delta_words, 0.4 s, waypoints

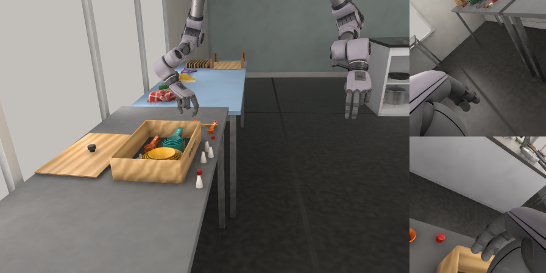R -93 437 1344, 0 100 2, 87 1 -50, 51, tips 15 14 125, 23 80 126, 5 80 126, -11 40 66, -27 37 60. L 499 363 1070, 0 100 1, 31 0 95, 96, tips 15 10 123, 26 -104 125, 5 -104 125, -11 -40 66, -27 -38 59. Base. Camera 573, -1 38 92, 100 4 0

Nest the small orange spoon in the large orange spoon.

R right 77 down 25 away 57 tipnear 1 ccw 13 open 1t500500500i500500500m500500500r500500500l500500499 L right 0 tipaway 0t500500500i500500500m500501500r500500500l500500500 B500500500
